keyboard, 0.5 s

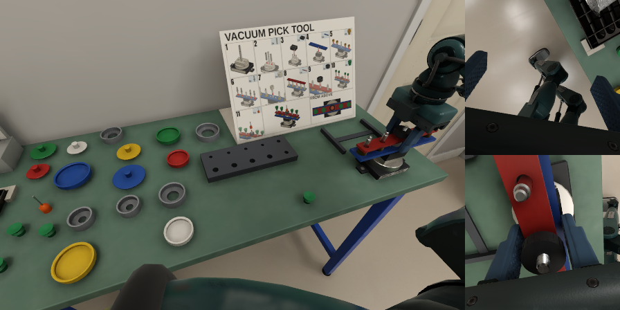R 399 368 415, 0 100 0, 32 0 -95, 40. L -524 236 -18, -1 100 1, 46 0 89, 110. Base. Head -18 45. Camera 453, 0 71 71, 100 0 0

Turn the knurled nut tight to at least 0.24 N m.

R> r3 e1 z15
